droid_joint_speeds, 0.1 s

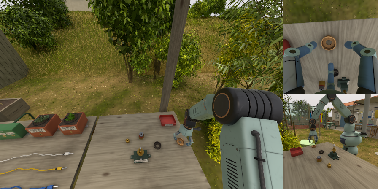R joints 4 39 103 1 33 -163, 491 -37 874, -1 0 -100, -93 37 1, 83, tips 0 -49 147, 43 25 146, -42 25 146. Torso joints 308. Base. Camera 56 220 1577, 80 10 -59, 12 -99 0

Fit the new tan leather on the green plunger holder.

[0.02, 0.02, 0.03, 0.01, -0.05, -0.03, 0.41, 0.000, 0.000, 0.000, 0.000, 0.000, 0.000, 0.000, 0.000, 0.000, 0.000, 0.000, 0.000, 0.00]
